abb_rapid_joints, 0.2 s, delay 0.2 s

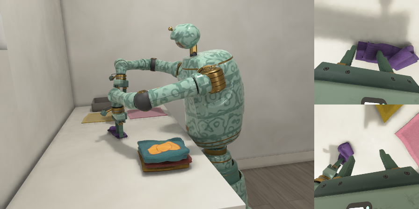R joints 116 65 -97 108 -112 102 -138, 499 -308 966, 8 14 -99, -50 -85 -16, 70. L joints 89 1 -87 72 -135 103 53, 526 -55 823, 2 -5 -100, 25 -97 5, 58. Torso joints 239. Base. Camera 506 1372 1282, -13 -97 -22, -99 15 -6
T_ROB_R: MoveAbsJ [116.0,64.7,-97.0,107.9,-111.9,102.1,-138.3], vmax, fine, tool0;
T_ROB_R: g_MoveTo 69.6;
T_ROB_L: MoveAbsJ [89.2,0.8,-87.3,71.7,-135.5,103.1,53.3], vmax, fine, tool0;
T_ROB_L: g_MoveTo 57.6;
Set_torso [239.0];
Set_base [0.0,0.0,0.0];

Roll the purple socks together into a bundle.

T_ROB_L: MoveAbsJ [88.5,0.7,-87.5,71.3,-135.7,102.5,53.4], vmax, fine, tool0;
Set_base [0.0,-0.1,0.0];
